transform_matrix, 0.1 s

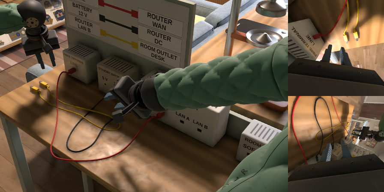R 640 146 140, 12 81 -58, -33 58 74, 31. L 711 522 85, 21 11 -97, -82 56 -11, 27. Base. Camera 89 -380 721, 64 49 -60, 62 -79 1
right matrix: -0.936 -0.331 0.116 0.640 -0.105 0.581 0.807 0.146 -0.335 0.744 -0.579 0.140; gripper: 0.031
left matrix: -0.533 -0.820 0.210 0.711 -0.820 0.561 0.110 0.522 -0.208 -0.114 -0.971 0.085; gripper: 0.027
base: 0.000 0.000 0.000

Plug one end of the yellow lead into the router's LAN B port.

right matrix: -0.937 -0.331 0.116 0.640 -0.105 0.581 0.807 0.146 -0.334 0.744 -0.579 0.140
left matrix: -0.304 -0.946 0.113 0.701 -0.945 0.314 0.088 0.536 -0.119 -0.080 -0.990 0.077; gripper: 0.024
